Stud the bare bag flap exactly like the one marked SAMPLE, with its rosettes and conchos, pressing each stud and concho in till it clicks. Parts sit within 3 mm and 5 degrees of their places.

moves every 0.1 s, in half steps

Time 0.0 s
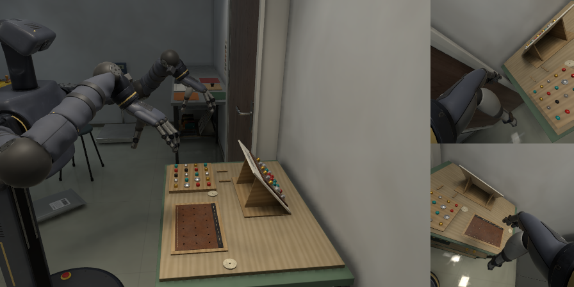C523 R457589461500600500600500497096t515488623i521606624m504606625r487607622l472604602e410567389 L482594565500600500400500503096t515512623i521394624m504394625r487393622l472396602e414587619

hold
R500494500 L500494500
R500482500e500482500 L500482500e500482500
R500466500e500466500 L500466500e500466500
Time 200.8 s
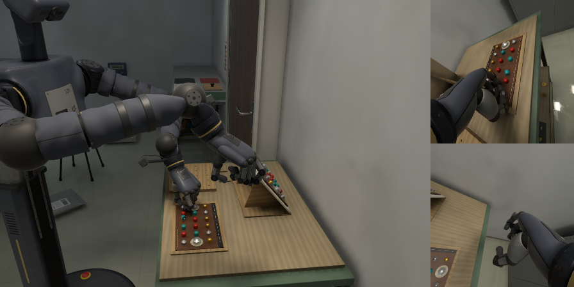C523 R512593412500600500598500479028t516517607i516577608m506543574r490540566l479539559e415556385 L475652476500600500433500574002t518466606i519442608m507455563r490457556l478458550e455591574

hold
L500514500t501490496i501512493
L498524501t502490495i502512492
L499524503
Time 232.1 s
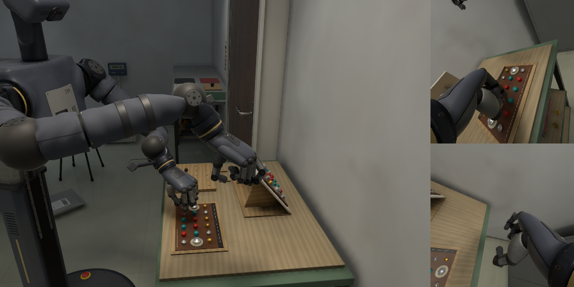C523 R512593412499600500598501479028t516517607i516577608m506543574r490540566l479539559e415556385 L476642458516598487424521562000t521456580i517452624m506456575r490460566l478461560e440617559

L494506507
L499506503
L500508500
hold
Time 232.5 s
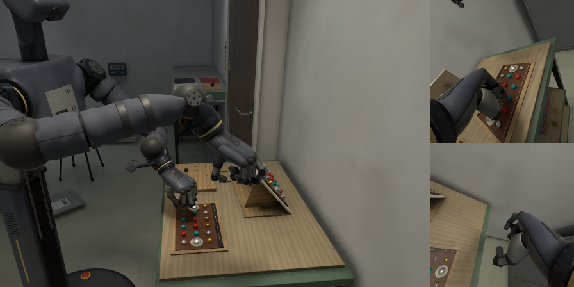C523 R512593412499600500598500479028t516517607i516577608m506543574r490540566l479539559e415556385 L476644459516598487424521562000t521456580i517452624m506456575r490460566l478461560e440618560

L500504500
hold
hold
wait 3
L499504503
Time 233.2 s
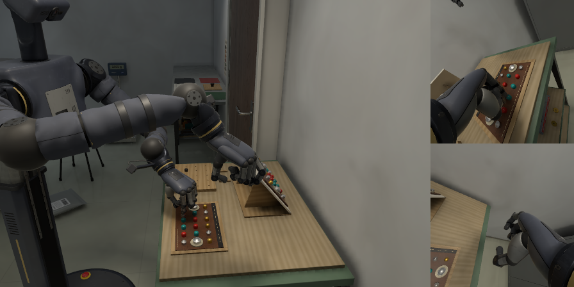C523 R512593412499600500598500479028t516517607i516577608m506543574r490540566l479539559e415556385 L476644459516598487424520562000t521456580i517452624m506456575r490460566l478461560e439618560

L499508503
L499512503
L498514501
L498518501i499497501
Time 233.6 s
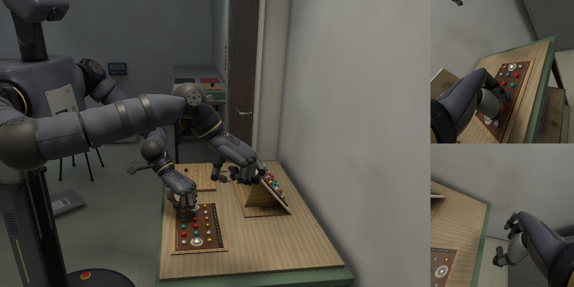C523 R512593412500600500598500479028t516517607i516577608m506543574r490540566l479539559e415556385 L476646459516598487424521562000t521456580i517452624m506456575r490460566l478461560e439618560

L498522501
L499526503
L499528503
hold
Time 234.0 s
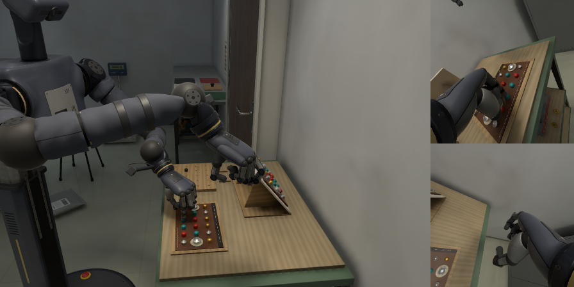C523 R512592412500600500598500480028t516517607i516577608m506543574r490540566l479539559e415556385 L476646459517597486425523562000t521456580i517450625m506456575r490460566l478461560e438619560

L500528504i500499500
hold
hold
Li501505499
hold
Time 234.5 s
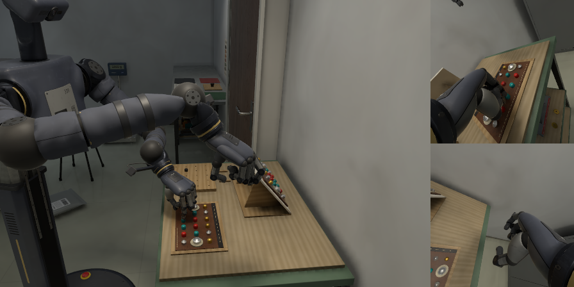C523 R512592412500600500598500479028t516517607i516577608m506543574r490540566l479539559e415556385 L476646459517597485425523562000t521456580i517450625m506456575r490460566l478461560e438619561

Li501505498
hold
Li501504498
Li500501499
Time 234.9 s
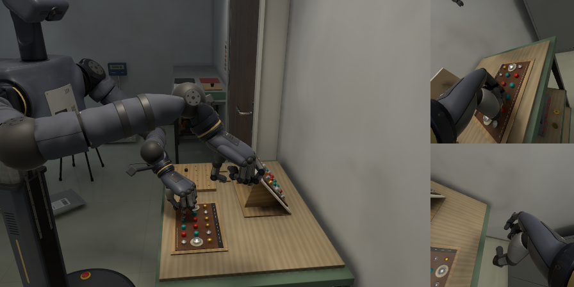C523 R512593412500600500598500479028t516517607i516577608m506543574r490540566l479539559e415556385 L476646459518597485425523562000t521456580i517451624m506456575r490460566l478461560e438619561

hold
L498528505i501507498
L498530505i501508497
Li502509496
Li501508497
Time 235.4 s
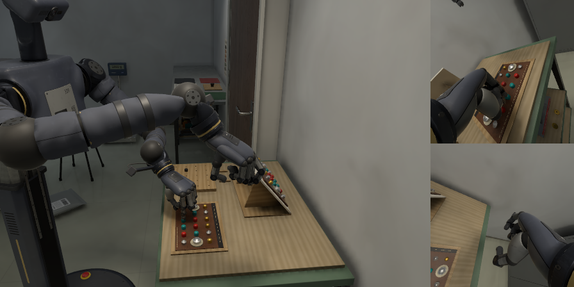C523 R512592412500600500598500479028t516517607i516577608m506543574r490540566l479539559e415556385 L476646459518597485425523562000t521456580i517452624m506456575r490460566l478461560e438619561

Li501506498
Li501507497
L496530508i502511495
Li502511495
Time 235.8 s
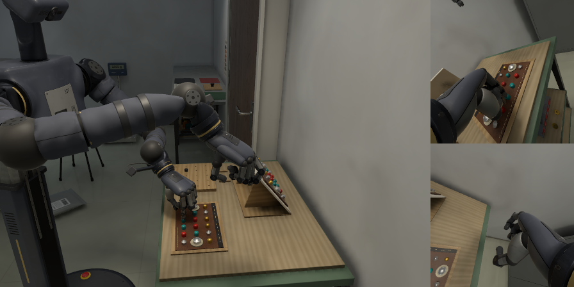C523 R512592412500600500598500479028t516517607i516577608m506543574r490540566l479539559e415556385 L476646459518597485425523562000t521456580i517452624m506456575r490460566l478461560e438619561

Li502510496
Li502511495
Li502511495
L496530506i502512495
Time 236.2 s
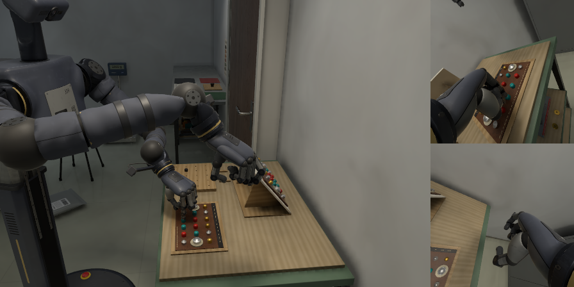C523 R512593412500600500598500479028t516517607i516577608m506543574r490540566l479539559e415556385 L476646459518597485425523562000t521456580i517452624m506456575r490460566l478461560e438619561

L496520506i502511495
L497508503i502512495
L497498503i503513494
L497488503i502512494e510488498
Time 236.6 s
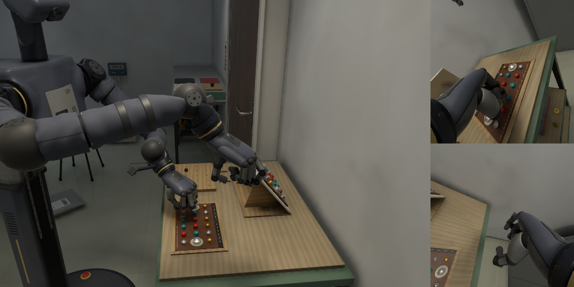C523 R512593412499600500598501479028t516517607i516577608m506543574r490540566l479539559e415556385 L476646459516598487424521562000t521456580i519458622m506456575r490460566l478461560e439619560

L498472505503498503500i501507497
L502458506504496505500i499495503
L505452509505492507500i499494503
L508450516506488511500i499496502
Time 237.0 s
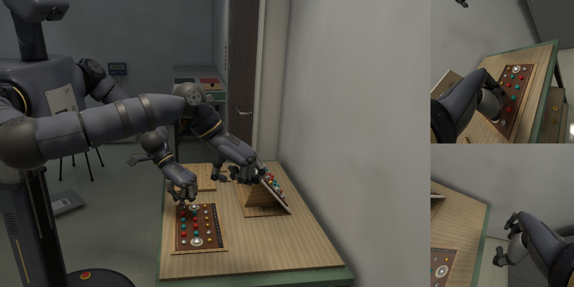C523 R512593412500600500598500480028t516517607i516577608m506543574r490540566l479539559e415556385 L476638461513599490421517560000t521456580i518457623m506456575r490460566l478461560e442615559

L512446527509486514500
L514442533510486516500i500498501
L514442533509488514500i499497501
L514450531508490510500
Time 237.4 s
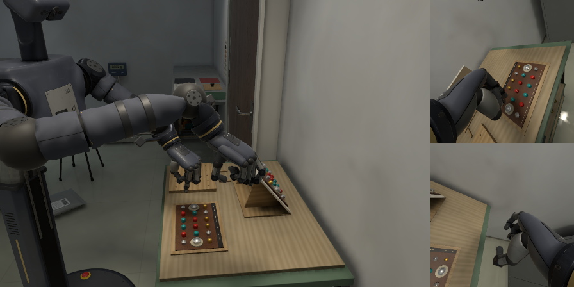C523 R512593412499600500598500479028t516517607i516577608m506543574r490540566l479539559e415556385 L479626468504600497415505552000t521456580i518454624m506456575r490460566l478461560e447609557

L511464524507492508500
L506476517
L503484509501498502500e510486505
L502492506
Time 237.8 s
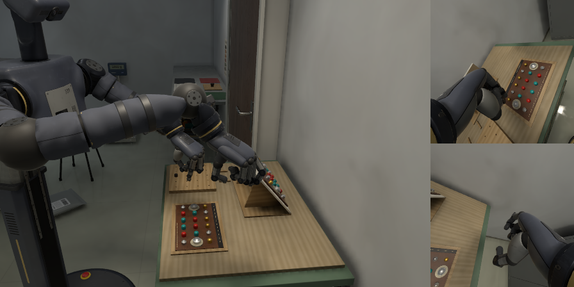C523 R512593412499600500598501479028t516517607i516577608m506543574r490540566l479539559e415556385 L480620472500600500413500549000t521456580i517453624m506456575r490460566l478461560e450606557

hold
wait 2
Lt500500502i499496501
Lt499501516i498483504m500499511r500501505l500500501
Lt497518538i499466505m499491532r499498526l501503514
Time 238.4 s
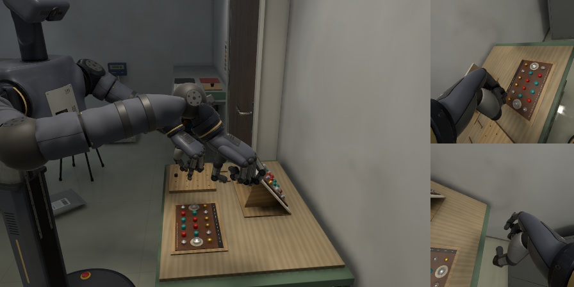C523 R512593412499600500598500479028t516517607i516577608m506543574r490540566l479539559e415556385 L480619472500600500413500549000t521456585i517449625m506457577r490460567l478462560e450605557

Lt495546540i501452501m498463546r498472551l499489539
Lt496550525i503462498m498441536r498443548l495456546
Lt497538505i504476495m499449516r499443526l494434525
Li504488497m500473502r499461504l496451504
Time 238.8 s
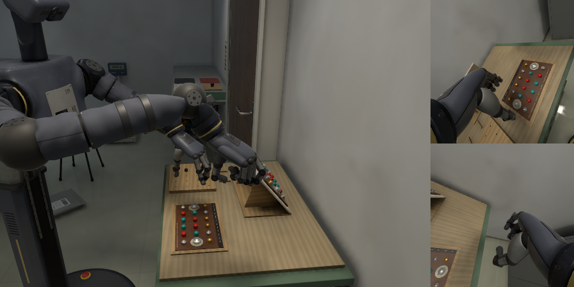C523 R512593412499600500598500479028t516517607i516577608m506543574r490540566l479539559e415556385 L480619472500600500413500549088t516506625i519402626m504403626r488411623l474421610e450605557

Lt500507498m500491499r500483498l499476493
Lr500492499l500492496
Lt500501500
hold
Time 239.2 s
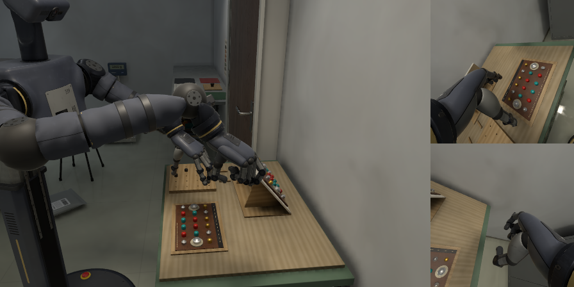C523 R512593412499600500598500480028t516517607i516577608m506543574r490540566l479539559e415556385 L480619472500600500413500549096t515513623i521394624m504394625r488393622l472397603e450605557

hold
hold
hold
hold
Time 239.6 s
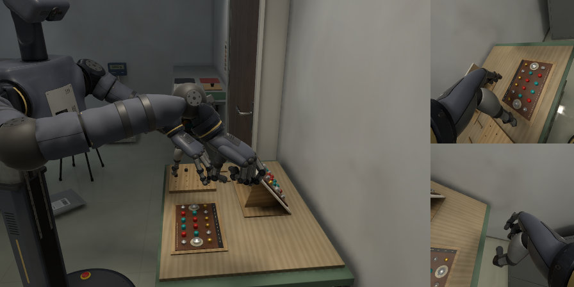C523 R512593412499600500598500479028t516517607i516577608m506543574r490540566l479539559e415556385 L480619472500600500413500549096t515512623i521394624m504394625r488393622l472396603e450605557

hold
hold
hold
hold
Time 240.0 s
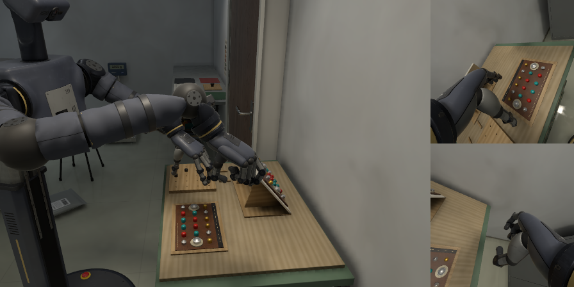C523 R512593412499600500598500479028t516517607i516577608m506543574r490540566l479539559e415556385 L480619472500600500413500549096t515512623i521394624m504394625r488393622l472396603e450605557

done
